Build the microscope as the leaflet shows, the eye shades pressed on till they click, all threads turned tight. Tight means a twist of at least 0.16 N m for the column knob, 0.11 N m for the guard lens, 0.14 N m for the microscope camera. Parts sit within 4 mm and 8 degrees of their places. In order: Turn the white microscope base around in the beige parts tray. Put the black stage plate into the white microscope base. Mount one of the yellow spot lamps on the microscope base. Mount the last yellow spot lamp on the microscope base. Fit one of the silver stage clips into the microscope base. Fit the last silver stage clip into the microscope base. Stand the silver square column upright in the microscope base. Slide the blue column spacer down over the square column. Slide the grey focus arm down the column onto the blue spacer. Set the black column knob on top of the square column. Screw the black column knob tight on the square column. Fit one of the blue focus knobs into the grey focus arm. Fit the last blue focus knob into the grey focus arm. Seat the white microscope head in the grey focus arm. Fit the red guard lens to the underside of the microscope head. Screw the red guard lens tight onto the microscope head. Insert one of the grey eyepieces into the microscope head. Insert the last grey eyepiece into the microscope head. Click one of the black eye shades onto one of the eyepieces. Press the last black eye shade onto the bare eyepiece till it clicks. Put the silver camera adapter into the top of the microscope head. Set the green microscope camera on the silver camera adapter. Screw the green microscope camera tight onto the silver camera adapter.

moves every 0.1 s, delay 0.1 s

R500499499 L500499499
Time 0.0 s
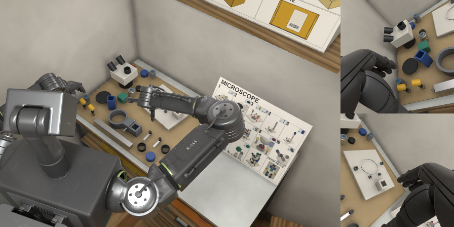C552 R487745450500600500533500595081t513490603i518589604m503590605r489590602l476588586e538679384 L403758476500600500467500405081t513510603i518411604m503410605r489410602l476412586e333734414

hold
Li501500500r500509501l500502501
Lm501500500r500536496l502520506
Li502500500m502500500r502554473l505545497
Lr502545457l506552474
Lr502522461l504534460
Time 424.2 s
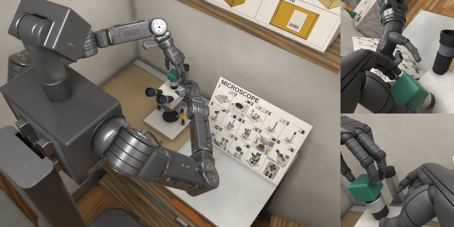C552 R512750482439551561563485576031t513509604i513569605m505537562r492534555l482533550e521725362 L504738496503600504430499572056t513495605i520426606m505427606r492466553l482467547e419692486

R492504424492494465500 L489449487501501509500l500500501e498452513
R493505424491496462500 L486455486l500500501e489459511
R493506425492498461500 L484469484499500497500r500501501l500500501e477478510
R493508427492500461500 L485482485498499490500l500500501e469496508
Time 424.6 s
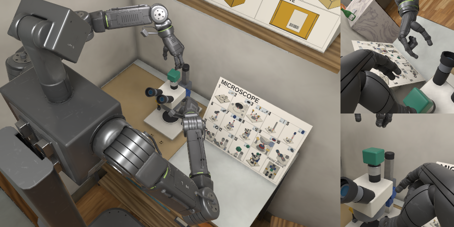C552 R510753457461577551549471582031t513509604i513569605m505537562r492534555l482533550e519727340 L501722493494600507432491572056t513495605i520426606m505427606r492466555l482467548e417677491

R493510429493502463500 L489492489e477503505
R494511434493503467500 Ll501500501
R495510444495504474500
R497509458496504482500
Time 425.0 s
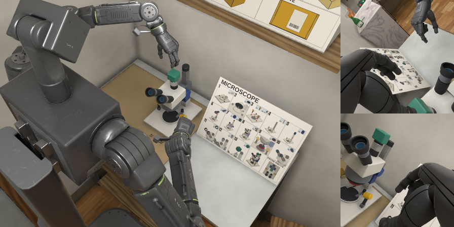C552 R509757432498590543536460585031t513509604i513569605m505537562r492534555l482533550e509725318 L497717489503600505430498572056t513495605i520426606m505427606r492466556l482467549e409675494

R498506475498502490500
L500500499500500499500
hold
hold
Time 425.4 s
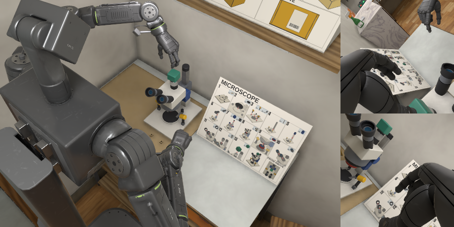C552 R509759421514591540531458585031t513509604i513569605m505537562r492534555l482533550e502723309 L498717488503600505430499572056t513495605i520426606m505427606r492466556l482467550e409675494

hold
hold
hold
R499501499
R499501500
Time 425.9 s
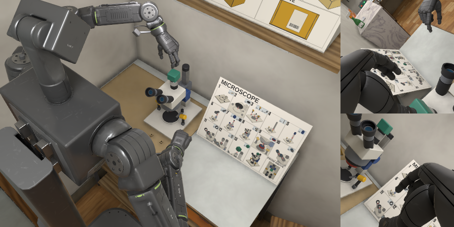C552 R509759421514591540531458585031t513509604i513569605m505537562r492534555l482533550e502723309 L498717488504600505430499572056t513495605i520426606m505427606r492466556l482467550e409675494

hold
hold
hold
hold
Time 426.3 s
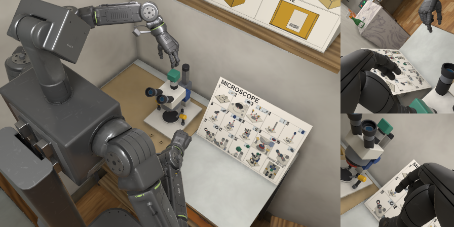C552 R509759421514591540531458585031t513509604i513569605m505537562r492534555l482533550e502724309 L498717489503600505430499572056t513495605i520426606m505427606r492466556l482467550e409675494

hold
hold
hold
hold
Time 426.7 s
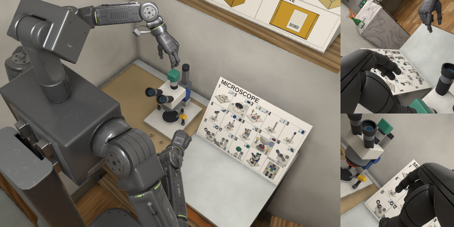C552 R509759421514591540531458585031t513509604i513569605m505537562r492534555l482533550e502724309 L498717489503600505430499572056t513495605i520426606m505427606r492466556l482467550e409675494

hold
hold
hold
hold
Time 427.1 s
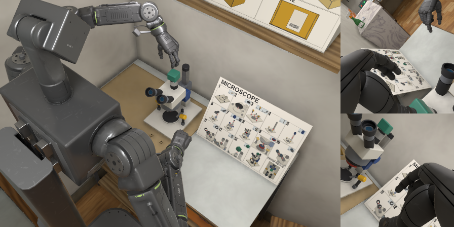C552 R509759421514591540531458585031t513509604i513569605m505537562r492534555l482533550e502724309 L498717489503600505430499572056t513495605i520426606m505427606r492466556l482467550e409675494

done
